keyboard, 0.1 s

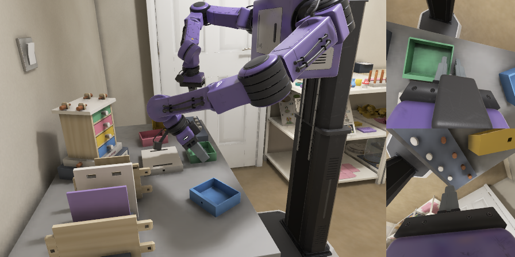R -5 310 1126, 6 98 16, -94 0 35, 0. L 20 403 795, 56 82 11, 20 0 -98, 20. Base. Camera 428, -1 36 93, 100 3 0

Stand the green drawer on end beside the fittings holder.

L> x20
